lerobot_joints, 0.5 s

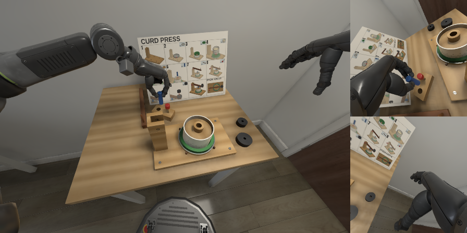R joints 126 69 -85 103 -91 84 -152, 507 -344 229, 0 0 -100, 99 12 0, 96, tips 15 -22 118, 21 115 119, 4 115 120, -13 116 117, -28 113 96. L joints 116 45 -93 101 106 -58 -4, 520 94 138, 1 -3 -100, -50 87 -3, 10, tips 15 -34 124, 24 -59 125, 6 -60 125, -10 -41 57, -22 -41 52. Torso joints 175. Base. Head 4 40. Camera 164 5 431, 64 5 -77, 7 -100 -1
{"right_j1.pos": 126.5, "right_j2.pos": 69.1, "right_j3.pos": -85.4, "right_j4.pos": 102.9, "right_j5.pos": -91.2, "right_j6.pos": 83.6, "right_j7.pos": -152.1, "right_grip.pos": 100, "right_thumb_x.pos": 15.0, "right_thumb_y.pos": -21.6, "right_thumb_z.pos": 118.0, "right_index_x.pos": 21.2, "right_index_y.pos": 115.0, "right_index_z.pos": 119.1, "right_middle_x.pos": 3.7, "right_middle_y.pos": 115.5, "right_middle_z.pos": 120.1, "right_ring_x.pos": -12.9, "right_ring_y.pos": 115.7, "right_ring_z.pos": 116.9, "right_little_x.pos": -28.5, "right_little_y.pos": 112.5, "right_little_z.pos": 96.4, "left_j1.pos": 116.1, "left_j2.pos": 44.6, "left_j3.pos": -92.6, "left_j4.pos": 101.1, "left_j5.pos": 105.5, "left_j6.pos": -57.8, "left_j7.pos": -3.7, "left_grip.pos": 11, "left_thumb_x.pos": 14.7, "left_thumb_y.pos": -34.1, "left_thumb_z.pos": 123.8, "left_index_x.pos": 24.1, "left_index_y.pos": -58.5, "left_index_z.pos": 125.3, "left_middle_x.pos": 5.8, "left_middle_y.pos": -60.0, "left_middle_z.pos": 124.7, "left_ring_x.pos": -9.9, "left_ring_y.pos": -41.3, "left_ring_z.pos": 57.2, "left_little_x.pos": -21.7, "left_little_y.pos": -41.0, "left_little_z.pos": 52.3, "t1.pos": 175.3, "forward.pos": 0.0, "left.pos": 0.0, "turn_left.pos": 0.0, "pan.pos": 4.0, "tilt.pos": 40.0}

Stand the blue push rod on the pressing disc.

{"right_j1.pos": 126.2, "right_j2.pos": 69.1, "right_j3.pos": -85.5, "right_j4.pos": 102.9, "right_j5.pos": -91.3, "right_j6.pos": 83.4, "right_j7.pos": -152.1, "right_grip.pos": 100, "right_thumb_x.pos": 15.5, "right_thumb_y.pos": -21.7, "right_thumb_z.pos": 117.9, "right_index_x.pos": 21.1, "right_index_y.pos": 114.9, "right_index_z.pos": 119.1, "right_middle_x.pos": 3.8, "right_middle_y.pos": 115.5, "right_middle_z.pos": 120.0, "right_ring_x.pos": -12.8, "right_ring_y.pos": 115.9, "right_ring_z.pos": 116.8, "right_little_x.pos": -28.5, "right_little_y.pos": 112.7, "right_little_z.pos": 96.3, "left_j1.pos": 116.6, "left_j2.pos": 40.4, "left_j3.pos": -87.2, "left_j4.pos": 110.5, "left_j5.pos": 109.4, "left_j6.pos": -52.2, "left_j7.pos": -2.1, "left_grip.pos": 0, "left_thumb_x.pos": 16.7, "left_thumb_y.pos": -45.1, "left_thumb_z.pos": 120.8, "left_index_x.pos": 22.7, "left_index_y.pos": -52.1, "left_index_z.pos": 123.0, "left_middle_x.pos": 5.5, "left_middle_y.pos": -55.6, "left_middle_z.pos": 123.2, "left_ring_x.pos": -9.9, "left_ring_y.pos": -43.0, "left_ring_z.pos": 55.6, "left_little_x.pos": -21.7, "left_little_y.pos": -41.9, "left_little_z.pos": 50.5, "t1.pos": 176.6, "forward.pos": 0.0, "left.pos": 0.0, "turn_left.pos": 0.0, "pan.pos": 4.0, "tilt.pos": 40.0}
